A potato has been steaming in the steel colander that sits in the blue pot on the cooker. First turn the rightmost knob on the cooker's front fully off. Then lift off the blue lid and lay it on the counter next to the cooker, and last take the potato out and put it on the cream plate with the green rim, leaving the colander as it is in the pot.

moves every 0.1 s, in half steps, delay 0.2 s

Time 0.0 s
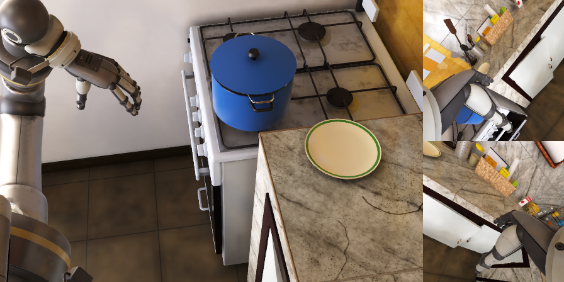C552 R479662283500600500599500488081t513490603i518589604m503590605r489590602l476588586e468629208 L450652389500600500401500512081t513510603i518411604m503410605r489410602l476412586e397676414

hold
L501510506494494501500t500497501i500503501m500504500r500504500l500503501
L505528515486484500500t500493501i500507501m500507500r500507500l500505503
L506540523480478499500t500490501i500510501m500510500r500510500l500507504
L507544527476474500500t500489500i500510500m500510500r500510500l500506503
L509548529476472502500t500490500i500510500m500511500r500511500l500506503
L509548529476472502500t500490500i500510500m500511500r500511500l500507502
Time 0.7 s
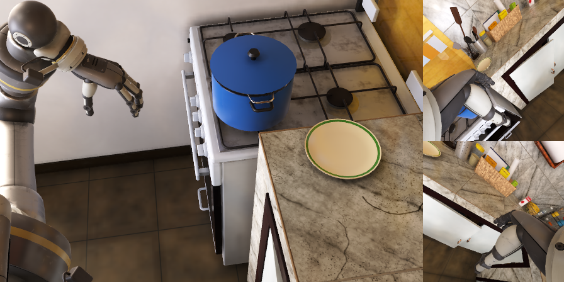C552 R479662284500600500599500488081t513490603i518589604m503590605r489590602l476588586e468629208 L451658393500599488400500499069t513502605i518420606m503419605r490419602l476418589e390680412

L507548529476474500500t500489500i500510500m500511500r500511500l500509502
L507548527476474500500t500498500i500499500m500501500r500505500l500508500
L507548527476472500500t500489499i500504500m500502500r500505500l500506499
L507548529476472500500t499500500i500503500m500502500r500501500l500496499
L507548529476472502500t500498500m500505500r500503500l500496499
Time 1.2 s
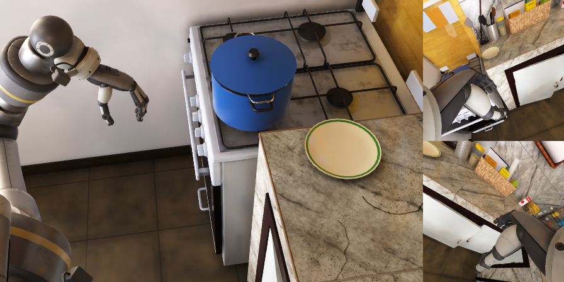C552 R479662283500600500599500488081t513490603i518589604m503590605r489590602l476588586e468629208 L454671400505594465404495474045t513489605i518431606m503432605r490433602l477432593e379688406

L507548527476472502500t500496500i500503500m500502500l500502499
L507548527476474500500t502480496i500510498m500504499l500507499
L507548527476474500500t500499500i500502500m500502500l500499500
L505548528476472502500i500499500l500502500
L505548528476472502500
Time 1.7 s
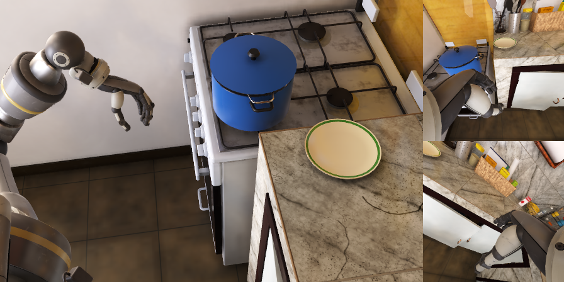C552 R479662283500600500599500488081t513490603i518589604m503590605r489590602l476588586e468629208 L456685407516583446414485452024t513475603i518441605m503437605r490437602l477434591e372695401

L505548528476474500500
L505548528476474500500
L505548528476472502500
L505548528476472502500
L505548528476472500500
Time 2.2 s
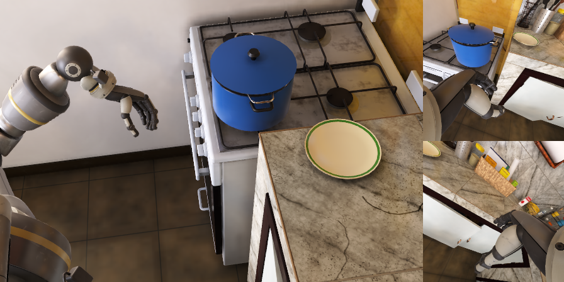C552 R479662284500600500599500488081t513490603i518589604m503590605r489590602l476588586e468629208 L458698414530568434429470436034t512484604i518438605m503437605r490437602l477435591e368701396

L505548528476472500500
L504548526476474502500
L504548526476474502500
L505548528478472500500
L505548528477472498500e496514489
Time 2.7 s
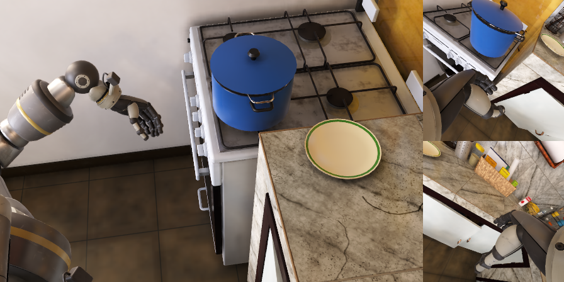C552 R479662283500600500599500488081t513490603i518589604m503590605r489590602l476588586e468629208 L460711422548552429447452429034t512484604i518438605m503437605r490437602l477435591e366705393

L502548526475472498500e498514490
L502548526475472498500
L503548528475472498500
L503550528475474498500
L504548526477474498500
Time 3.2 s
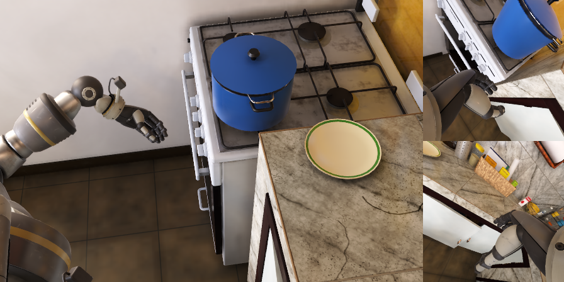C552 R479662284500600500599500488081t513490603i518589604m503590605r489590602l476588586e468629208 L462724429567535434466436431034t512484604i518438605m503437605r490437602l477435591e366710390

L502548526477472498500
L503546528475472498500
L503546528475472498500
L502546526475472498500
L502548526475472498500
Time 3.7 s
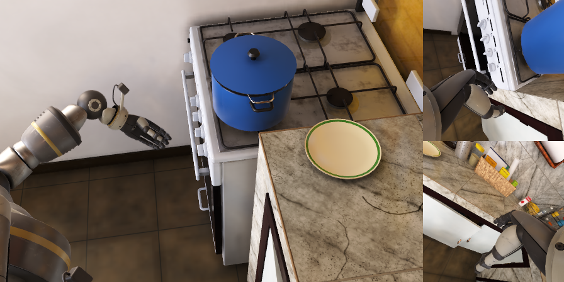C552 R479662283500600500599500488081t513490603i518589604m503590605r489590602l476588586e468629208 L464737437583519448481421441034t512484604i518438605m503437605r490437602l477435591e369716387

L504548526475474498500
L504548524475474498500
L506546523475472498500
L508548521475472498500
L508548521475472498500
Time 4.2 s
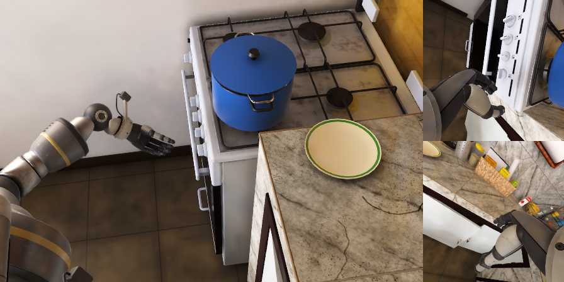C552 R479662283500600500599500488081t513490603i518589604m503590605r489590602l476588586e468629208 L465750445594507468493409459034t512484604i518438605m503437605r490437602l477435591e373722386

L509548519477472498500
L511550516477474498500
L513550514475474498500
L516548509476474500500
L517544505478474500500
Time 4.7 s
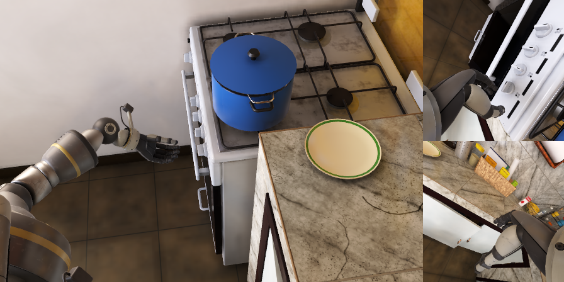C552 R479662283500600500599500488081t513490603i518589604m503590605r489590602l476588586e468629208 L468763451600500493499402480034t512484604i518438605m503437605r490437602l477435591e378728384

L517538503482478499500
L514530500486482498500
L510518498490490500500
hold
hold
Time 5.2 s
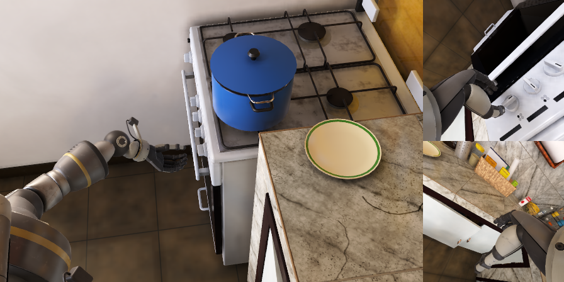C552 R480662284500600500599500488081t513490603i518589604m503590605r489590602l476588586e468629208 L472773453599500513500400498034t512484604i518438605m503437605r490437602l477435591e384732383

L504500499500500500500t500499500l500501500
L519500503t500496500i500504500m500504500r500504500l500504500
L534500506t500495500i500505500m500505500r500505500l500505500
L540500509t500495500i500505500m500505500r500505500l500505500
L540500509t500496500i500505500m500505500r500505500l500505500
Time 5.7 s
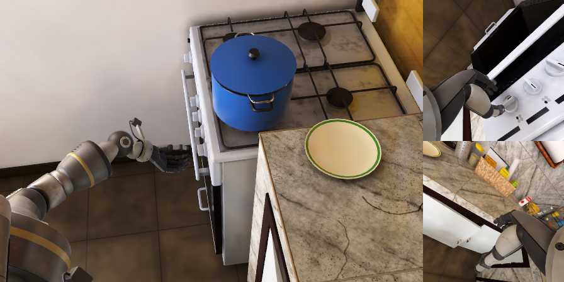C552 R479662283500600500599500488081t513490603i518589604m503590605r489590602l476588586e468629208 L475774453599500514500400499029t512482604i518440605m504440605r490439602l477438592e386732384

L536500508t500496500i500505500m500505500r500505500l500505500
L525500506t500496500i500505500m500505500r500505500l500505500
L513500502t500496500i500505500m500505500r500505500l500504500
Lt500496500i500505500m500505500r500505500l500504500
Lt500495500i500505500m500505500r500505500l499504500
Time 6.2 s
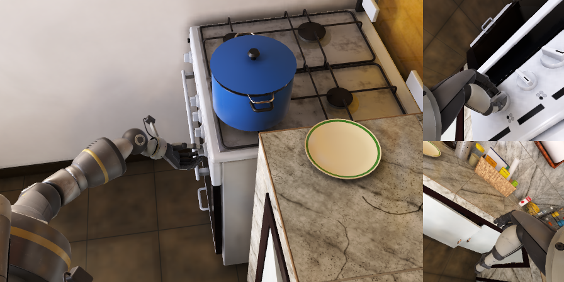C552 R480662284500600500599500488081t513490603i518589604m503590605r489590602l476588586e468629208 L484774455599500514500400499015t513475605i518448605m504448605r490447602l477446592e393732387

Lt500495500i500505500m500505500r500505500l499504500
Lt500495500i500501500m500500499r500505500l500505500
Lt501493498i500504499m500503499r500506500l500506500
Lt502480491i499512495m500506497r500505499
Lt504470484i499518491m500511495r501505498
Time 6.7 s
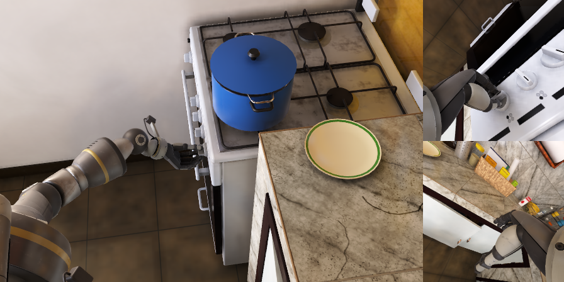C552 R479662283500600500599500488081t513490603i518589604m503590605r489590602l476588586e468629208 L484774455599500514500400499007t513470605i518451606m503451606r489454603l477452592e394732388

L500500502504500499500t503476488i499515493m501509495r501504498
L500500500523502502500i500516493m501510496l500502500
L500500500548500508500t504473486i501518492m501510495
L500502500569500510500t502475488i501518493m500509496r500502499
L498502502581500510500i502518492
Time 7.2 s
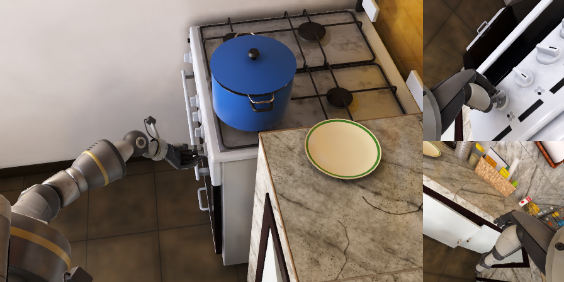C552 R479662283500600500599500488081t513490603i518589604m503590605r489590602l476588586e468629208 L485774455599500513502401487003t514468604i515452605m503453605r490458602l477457592e393733387

L498500502590500513500t500474487i502520491
L500500500596500514500t500471484i502522490m501505498r501502499
L500498502597500512500t498468481i501524488
L501496504597500512500t495468481m500501499
L500496502593500512500m500503498
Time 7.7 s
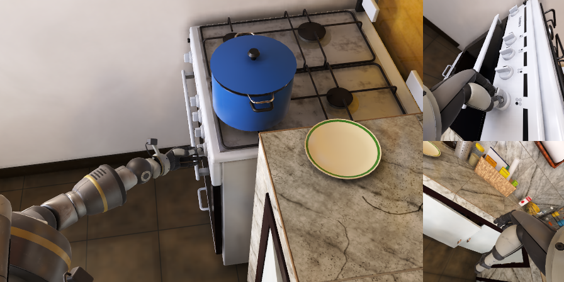C552 R480662283500600500599500488081t513490603i518589604m503590605r489590602l476588586e468629208 L484774455599501513511443418001t519468604i517451606m503458603r490461601l477458592e391740376

L500496502587500511500
L500496500575500509500
L500496500560500506500t497468481m501506497
L502496500535500502500
Lt497469482m501507497r500502499
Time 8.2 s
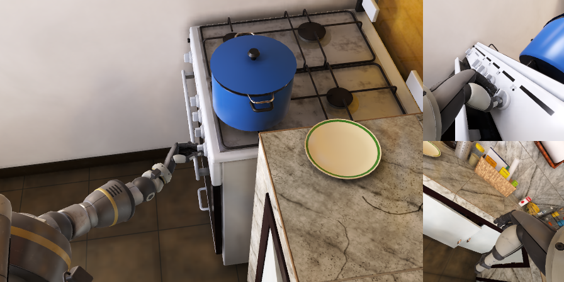C552 R480662284500600500599500488081t513490603i518589604m503590605r489590602l476588586e468629208 L484774455599501514513520403002t516468604i518451606m503455604r491461601l477458592e400744374

L502496498502500500500
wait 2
L500496498t497476488i498518492m500505498
L498496498t498491497i499506498m500502499r500501500
L498496498t500501500i499500500m500499500r500499500
L496496499i499500500l500499500
L493498497i500499500m500499500r500499500l500498500
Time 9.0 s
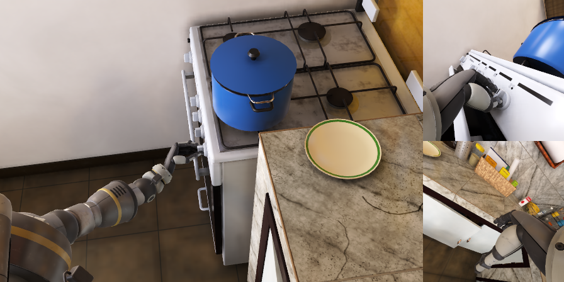C552 R480662284500600500599500488081t513490603i518589604m503590605r489590602l476588586e468629208 L484774456599500514513530406004t516469604i519450606m503454604r490461601l477458592e403744376

L487498498t500500499m500499500r500499500l500498500
L479500498t500502499i500498499m500497499r500497500l500496500
L471502495t499507500i500495499m500494500r500493500l500494500
L465502496t498510500i500492498m500490500r500485500l499487500
L469500495t498511501i500491500m500489501r500484501l499487501
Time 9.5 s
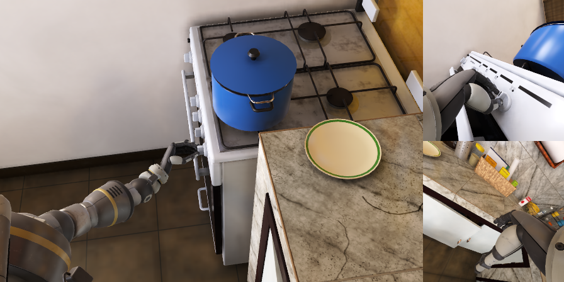C552 R479662283500600500599500488081t513490603i518589604m503590605r489590602l476588586e468629208 L481774455599500514513530406010t516471604i518447606m503451604r490457601l477454592e401743375

L481500497t498510501i500491500m500488501l500485500
L494500499t499510500i499491500m500489500r500487501l500489500
Lt499511500i499490500m500489500r500488500l500488500
Lt499511500i500490500m500489500r500488500l501489500
Lt500508500i500493500r500491500
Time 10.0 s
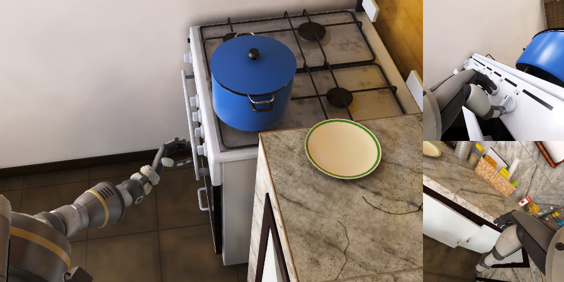C552 R480662283500600500599500488081t513490603i518589604m503590605r489590602l476588586e468629208 L476774454599500514513530406041t513487604i518433605m503434605r490435603l476434592e395743374

Ll501496499
Ll500497499
L500484500501502506500t500501500
L502456502502504514500
L502430502504506524500
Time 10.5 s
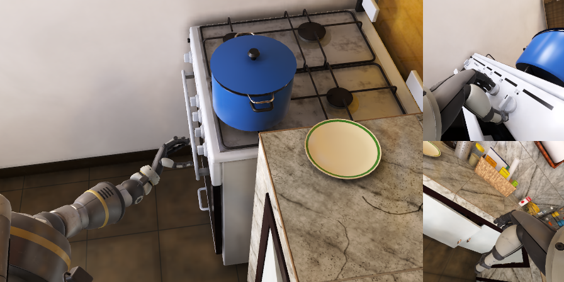C552 R480662284500600500599500488081t513490603i518589604m503590605r489590602l476588586e468629208 L476774454599501513513530406059t513497605i518425605m503424605r490424602l477423591e395743374

L502412502505508530500
L502404502503510532500
L502400502504510534500
L502400502506510534500
L504400501506510534500
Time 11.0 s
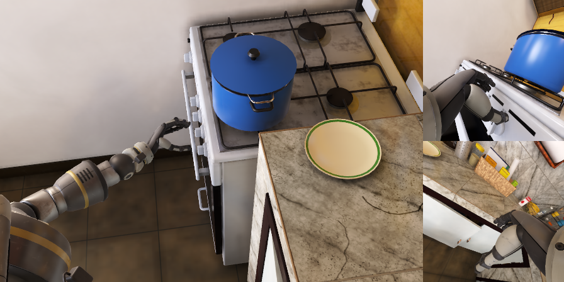C552 R479662283500600500599500488081t513490603i518589604m503590605r489590602l476588586e468629208 L476752454596526507497535406060t513497605i518425605m503424605r490424602l477422591e380735376

L504400501506510534500
L504400501504510534500
L506400501503510532500e475362567
L506402501505510532500
L506404501506510534500e498348547
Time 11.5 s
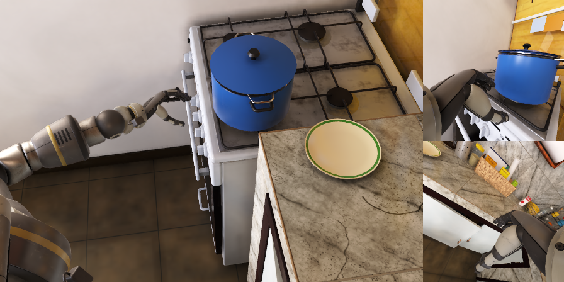C552 R479662284500600500599500488081t513490603i518589604m503590605r489590602l476588586e468629208 L477725455583555500477535409060t513497605i518425605m503424605r490424602l477422591e368711390

L509404503506510534500e510370533
L515404504506508534500e523408525
L519404507506508534500e535452524
L532410511504510534500e556486533
L545416516504510534500e582504543
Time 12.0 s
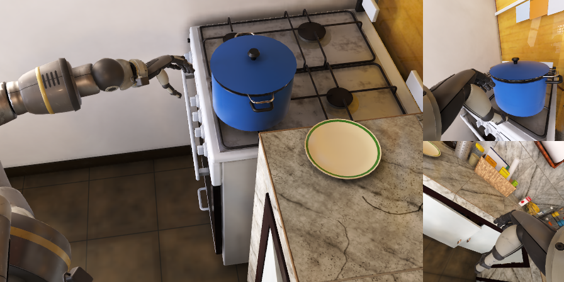C552 R479662283500600500599500488081t513490603i518589604m503590605r489590602l476588586e468629208 L479699455561579498458530414060t513497605i518425605m503424605r490424602l477422591e369675403

L561432522506510534500e612510548
L574448528506510534500e629502543
L585468532506508534500e642492532
L589486533506508534500
L589500533506508534500
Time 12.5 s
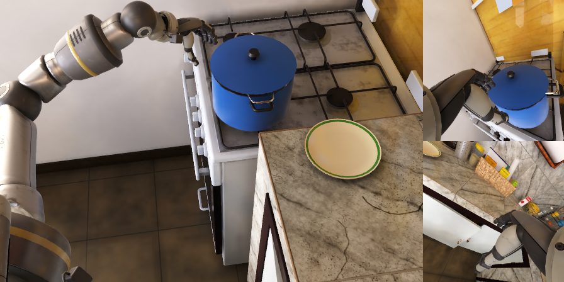C552 R479662284500600500599500489081t513490603i518589604m503590605r489590602l476588586e468629208 L494680461533594496442517420060t513497605i518425605m503424605r490424602l477422591e395674414

L583508532505508532500
L574514528507506527500
L563514524506504521500
L548512520504504513500
L535510516
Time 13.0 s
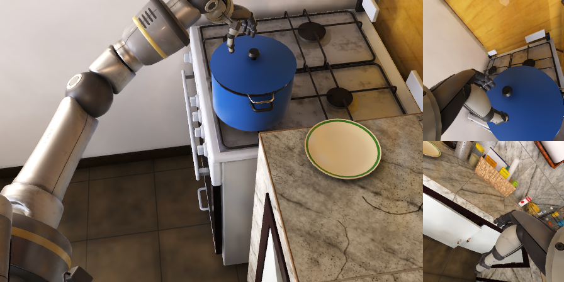C552 R480662284500600500599500488081t513490603i518589604m503590605r489590602l476588586e468629208 L516682469504600499433502426060t513497605i518425605m503424605r490424602l477422591e434669413

L522506512502500502500
hold
hold
hold
hold
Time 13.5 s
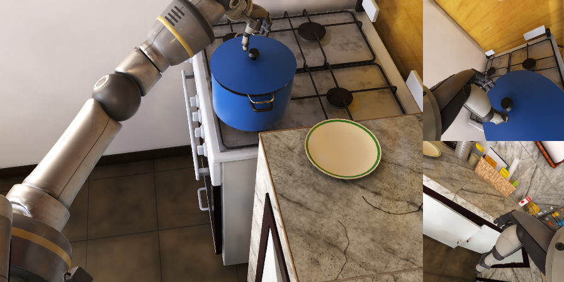C552 R480662283500600500599500488081t513490603i518589604m503590605r489590602l476588586e468629208 L523683471500600500432500427060t513497605i518425605m503424605r490424602l477422591e449665408

L500502500
L499516494t500496500i500504500m501504500r500503500l500504501
L498530490t500495500i500505500m501505500r500504500l500505501
L497538492t500495500i500505500m500505500r500504500
L497540496t500496500i500505500m500505500r500504500l500505500
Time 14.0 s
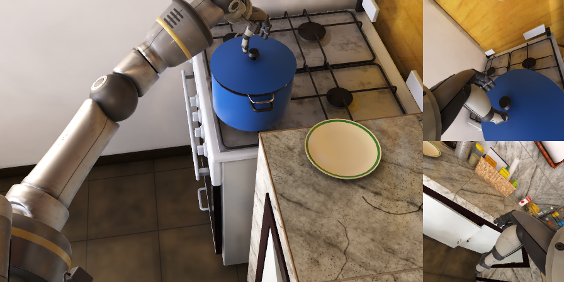C552 R479662283500600500599500488081t513490603i518589604m503590605r489590602l476588586e468629208 L523686470500600500432500427056t513495605i518427605m503426605r490425602l477425592e448666409

L500532498t500496500i500505500m500505500r500505500l500505500
L500524500t500496500i500505500m500505500r500505500l500504500
L500512500t500496500i500505500m500505500r500505500l500504500
Lt500496500i500505500m500505500r500505500l500504500
L500500500t500496500i500505500m500505500r500505500l500504500
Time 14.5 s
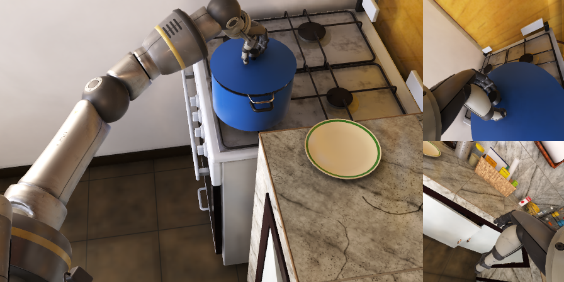C552 R479662283500600500599500488081t513490603i518589604m503590605r489590602l476588586e468629208 L522694470500600500432500427042t513489605i517435605m504434605r490433602l477432592e442670411

Lt500496500i500505500m500505500r500505500l500504500
Lt500496500i500505500m500505500r500506500l500504500
Lt500496500i500505500m500505500r500506500l500504500
Lt500495500i500505500m500505500r500506500l500504500
Lt500495500i500505500m500505500r500506500l500505500
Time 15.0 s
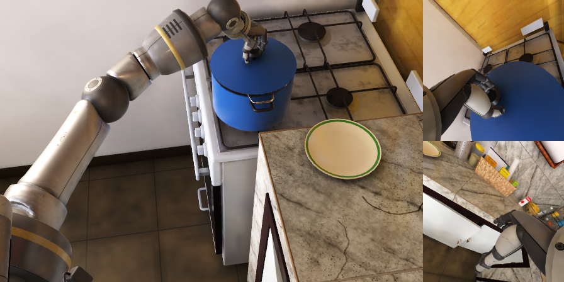C552 R479662283500600500599500488081t513490603i518589604m503590605r489590602l476588586e468629208 L522694470500600500432500427028t513483605i517443605m504442605r490441603l477439592e442670411

Lt500495500i500505500m500505500r500506500l500505500
Lt500495500i500501500m500505500r500506500l500505500
Lt499500500m500505500r500506500l500505500
Lm500505500r500506499l500505500
Lt500498500i500502500m500501500l500505500
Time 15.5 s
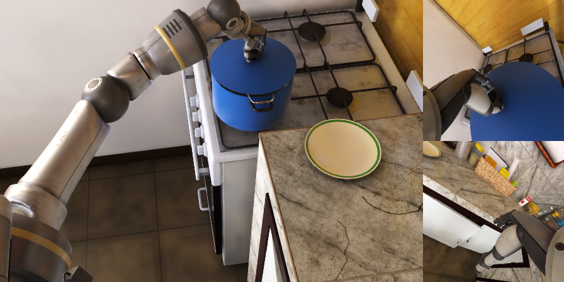C552 R479662283500600500599500488081t513490603i518589604m503590605r489590602l476588586e468629208 L522694470500600500432500427017t513478605i518447606m504450605r490450603l477446592e442670411

Lt501488497i500506498m500501498l500505500
Lt502481495i500509497m500502498
Li500509497m500504498
Lm500505498
Li499509497
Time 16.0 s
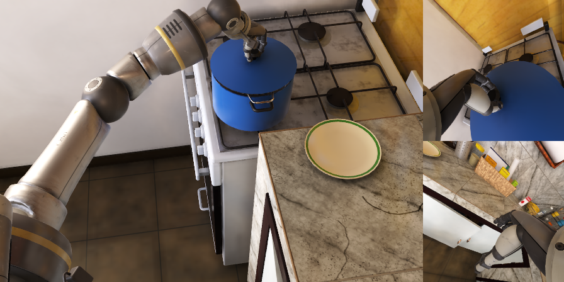C552 R480662284500600500599500488081t513490603i518589604m503590605r489590602l476588586e468629208 L522694470500600500432500427012t513474604i518448605m503451605r490455602l477453592e442670411

L500498500
L500490500
L500480498
L501470496
L503466491
